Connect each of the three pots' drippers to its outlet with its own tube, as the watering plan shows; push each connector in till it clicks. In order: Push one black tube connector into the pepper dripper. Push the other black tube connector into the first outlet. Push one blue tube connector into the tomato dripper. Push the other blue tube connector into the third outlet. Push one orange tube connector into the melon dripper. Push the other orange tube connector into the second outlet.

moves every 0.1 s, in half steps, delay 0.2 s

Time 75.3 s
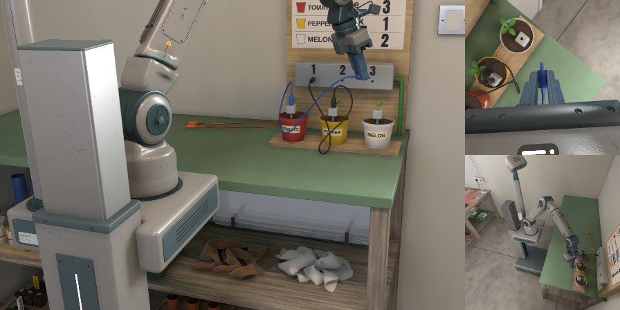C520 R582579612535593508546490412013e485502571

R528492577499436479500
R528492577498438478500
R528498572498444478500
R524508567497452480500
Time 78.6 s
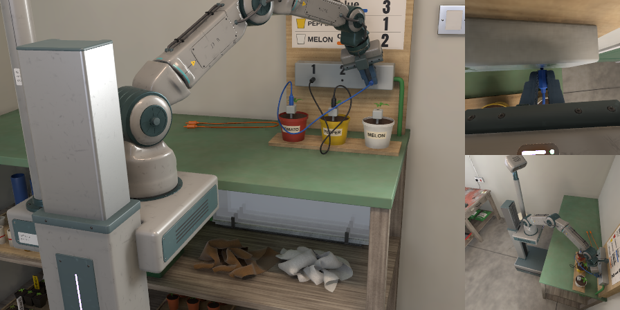C520 R599593656540585534590470468013e506529584

hold
R502500503
R500500496
R499500494
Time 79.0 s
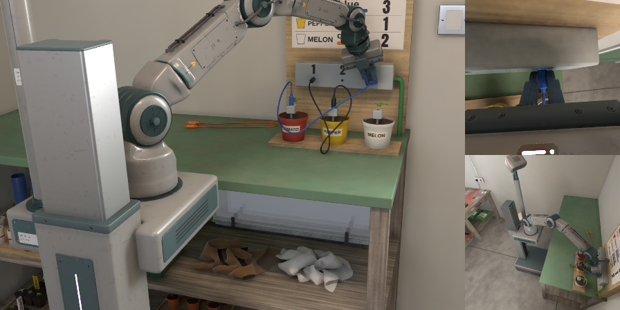C520 R599593656540585534590470468013e506529584

hold
hold
hold
R497500499498500501517
hold
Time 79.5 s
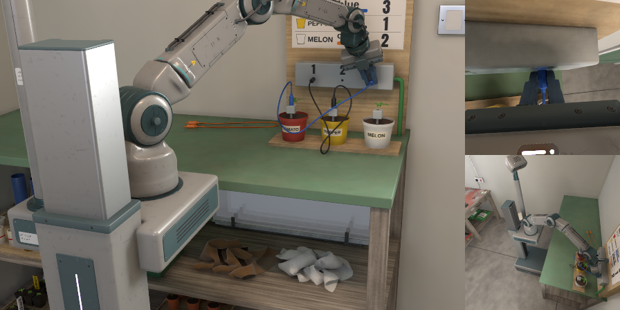C520 R599593656541584535590470468013e506527583

R497498499
R495488496
R490476492
R480460479501500502500
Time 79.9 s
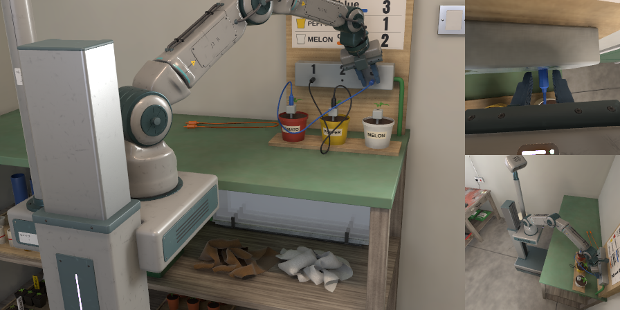C520 R598593656541585534590470468030e505527583

R472448466500502504500
R466442444502506511500
R458444423500510516500e463432455
R451450396501516525500e461430444
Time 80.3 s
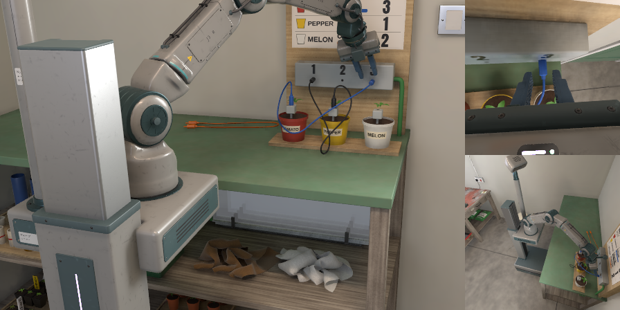C520 R593583649539586534590473466030e501517578

R441456384501522532500e462432437
R428468396500524535500e460440442
R412482425498526536500
R387500468497526537500
